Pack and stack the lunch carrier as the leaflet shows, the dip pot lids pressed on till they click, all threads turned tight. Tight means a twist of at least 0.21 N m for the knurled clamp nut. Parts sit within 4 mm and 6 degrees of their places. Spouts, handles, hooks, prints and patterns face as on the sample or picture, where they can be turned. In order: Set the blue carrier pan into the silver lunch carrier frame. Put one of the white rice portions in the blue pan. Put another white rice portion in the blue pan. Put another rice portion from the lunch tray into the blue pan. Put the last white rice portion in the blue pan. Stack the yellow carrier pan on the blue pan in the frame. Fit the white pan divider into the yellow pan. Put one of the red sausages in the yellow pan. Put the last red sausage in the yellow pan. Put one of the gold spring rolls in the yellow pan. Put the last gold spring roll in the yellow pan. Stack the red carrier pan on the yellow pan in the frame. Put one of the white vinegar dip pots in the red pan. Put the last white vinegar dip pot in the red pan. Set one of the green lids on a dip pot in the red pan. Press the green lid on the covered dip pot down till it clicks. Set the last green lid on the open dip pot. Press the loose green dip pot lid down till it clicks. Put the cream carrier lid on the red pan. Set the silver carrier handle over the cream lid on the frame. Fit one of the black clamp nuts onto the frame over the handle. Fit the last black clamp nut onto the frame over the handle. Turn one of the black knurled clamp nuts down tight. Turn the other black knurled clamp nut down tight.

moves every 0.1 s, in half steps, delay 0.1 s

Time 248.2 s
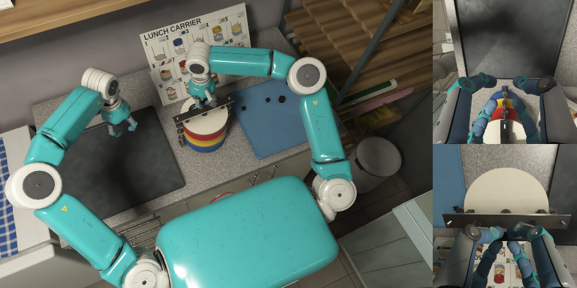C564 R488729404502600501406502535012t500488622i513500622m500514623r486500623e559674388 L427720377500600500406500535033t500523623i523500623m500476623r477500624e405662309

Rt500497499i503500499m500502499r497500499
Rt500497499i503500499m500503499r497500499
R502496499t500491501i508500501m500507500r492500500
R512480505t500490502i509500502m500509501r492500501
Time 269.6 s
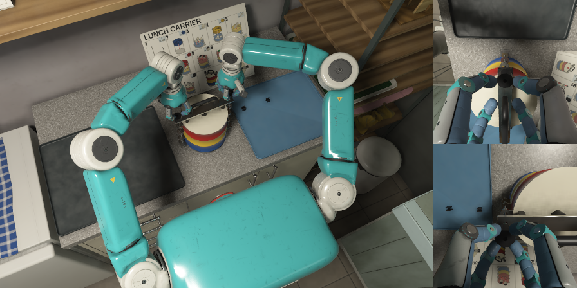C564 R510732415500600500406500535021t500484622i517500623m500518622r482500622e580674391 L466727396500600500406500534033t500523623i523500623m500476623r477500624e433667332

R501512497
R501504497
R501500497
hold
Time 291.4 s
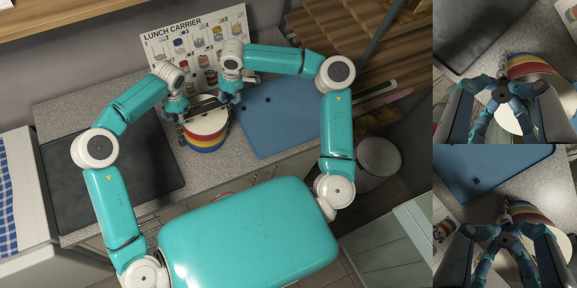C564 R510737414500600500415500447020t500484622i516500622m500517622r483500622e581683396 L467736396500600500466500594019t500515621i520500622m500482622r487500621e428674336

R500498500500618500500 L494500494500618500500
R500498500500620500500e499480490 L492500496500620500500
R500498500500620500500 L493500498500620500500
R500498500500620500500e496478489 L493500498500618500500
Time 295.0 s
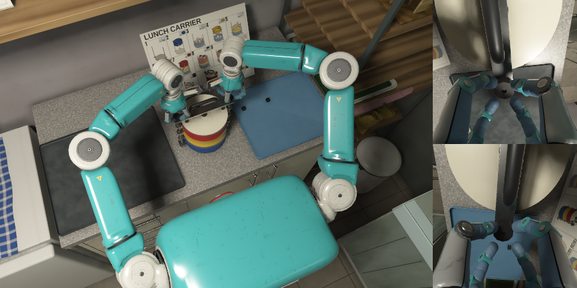C564 R511734414500600499516501599031t500478623i522500623m500522623r477500623e579670389 L465734396500600500593500464028t500520622i523500623m500478622r480500622e422685339

R499498498502382499500t500499500e505520511 L501498497500382500500t500503501i501500500r497500501
R502498499502382499500 L499498498500380500500
R501498497500382500500t500499500 L499496498501382502500
R501498497500382500500e504518511 L501496497501382502500
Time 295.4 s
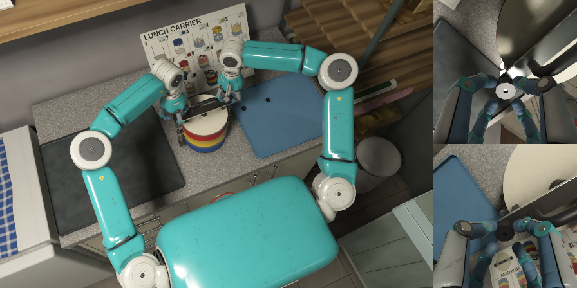C564 R510734414500600500433500574033t500477623i523500623m500524623r477500623e580675392 L465734396500600500587500550032t500523623i523500623m500477623r477500623e424681338

R501498497500382500500 L502498499502382499500
R501496497502382499500 L501496497502382499500
R499498498502382499500e502518508 L499496498500382500500e514476491
R501498497499384498500 L499496498500382500500
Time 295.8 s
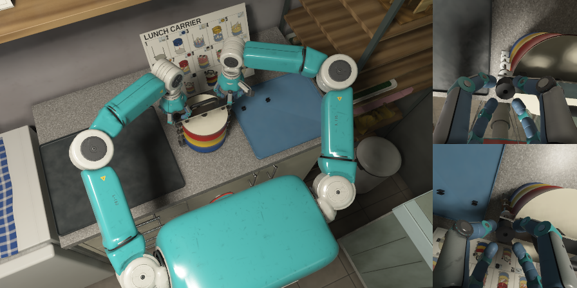C564 R510734414500600500400500494034t500476623i523500623m500524623r477500623e581679394 L465734396500600500516500599033t500523623i524500623m500477623r477500623e425677336

R501496497499382498500 L499498498501382502500
R499498498500382500500e502518508 L499498498500382500500
R499498498500382500500 L501496497500382500500
R501498497502382499500 L501496497500382500500
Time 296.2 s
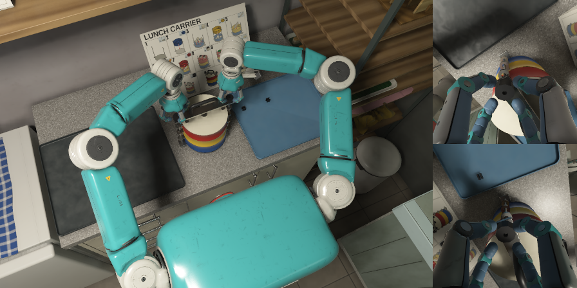C564 R510734414500600500441500419034t500476623i523500623m500524623r477500623e581683396 L465734396500600500433500574033t500523623i524500623m500477623r477500623e429672335

R501496497502382499500e502514506 L499496498500382500500
R501498497500382500500 L500496500501382502500
R499500498500382500500 L500498500501382502500
R501504497500386500500e497514505 L499502498502384499500
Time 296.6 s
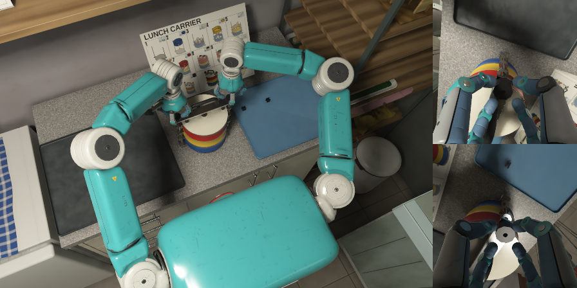C564 R510734414500600500526500403034t500476623i523500623m500524623r477500623e582687397 L465734396500600500400500495033t500523623i524500623m500477623r477500623e433668333

R501506497500402500500 L499506498502400499500
R499506498502424499500 L499508496500424500500
R499504498502456499500 L501504497500458500500
hold
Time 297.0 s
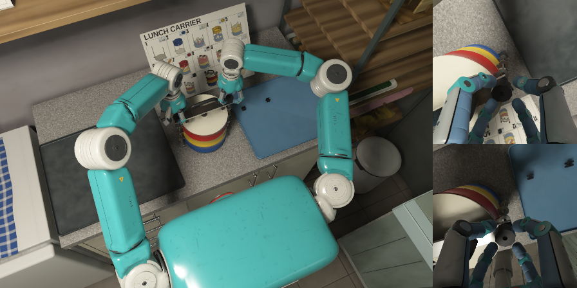C564 R510736414500600500580500439034t500476623i523500623m500524623r477500623e582690399 L465736396500600500424500435033t500523623i524500623m500477623r477500623e437665332

hold
R501496497
Rt500504500i496500500m500497500r504500500 Lt500496500i496500500m500504500r503500500
R502498499i495500500m500496500 Lt500495500i495500500m500505500r504500500
Rt500504500i495500500r505500500 L499500498t500495500i495500500
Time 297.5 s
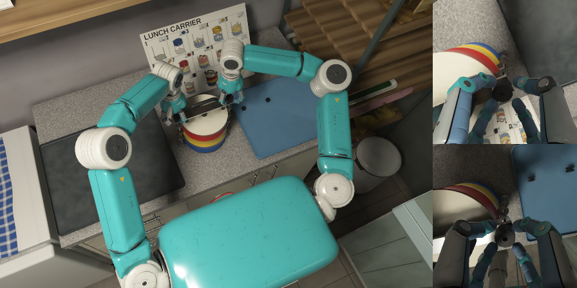C564 R510736414500600500581500441033t500477623i522500623m500523623r477500623e582691399 L465736396500600500426500433032t500523623i523500623m500478623r477500623e437664332

R501500497t500504500i495500500m500496500r505500500 Lt500495500i500500499r504500501
R501498497500502500500t500504500i496500500m500496500r500500499 L499498498500502500500t500496500m500500499r504500501
R501500497500516500500t500499500i499500500m500498500r499500500 L499500498500516500500t500499500r505500501
R501500497500538500500t500513493i480500489m500481490r521500489 L499500498500538500500t500487493i478500490m500521490r518500490
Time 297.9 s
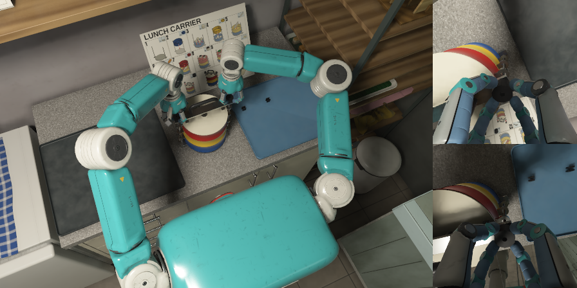C564 R510736414500600500581500441025t500481623i518500624m500520623r480500624e582691399 L465736396500600500425500434024t500517624i522500623m500480623r482500624e437664332

R501500497500572500500t500525483i464500472m500466474r537500473e497488497 L501500497500572500500t500478485i465500478m500534478r530500477
R499500498500602500500t500526482i464500470m500465473r538500471 L501500497498602501500t500478486r528500478e483516507
R499498498501616502500t500524485i466500474m500468477r535500475 L501500496498616501500t500477484i464500475m500535475r529500477
R499498498501618502500t500525483i464500471m500466474r537500472 L502500493500618500500t500475482i461500471m500539470r532500473
